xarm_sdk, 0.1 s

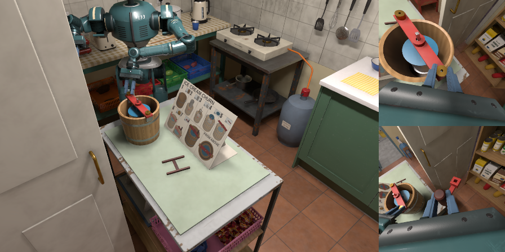R 483 -270 1230, 77 0 -64, 0 -100 0, 21. L 530 -16 1055, 66 -19 -72, -26 -97 1, 24. Base. Camera 1769 207 1835, -76 6 -64, 9 100 0
right.set_servo_cartesian([483.5, -270.5, 1230.0, 179.9, -50.3, 0.2])
right.set_gripper_position(160)
left.set_servo_cartesian([530.1, -15.8, 1054.7, 179.0, -43.5, -14.4])
left.set_gripper_position(186)
base.move(0.0, 0.0, 0.0)

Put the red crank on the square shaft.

right.set_servo_cartesian([483.6, -270.6, 1230.1, 179.9, -50.4, 0.2])
right.set_gripper_position(4)
left.set_servo_cartesian([529.4, -15.8, 1053.7, 178.9, -43.5, -21.4])
left.set_gripper_position(0)
base.move(0.0, 0.1, 0.0)
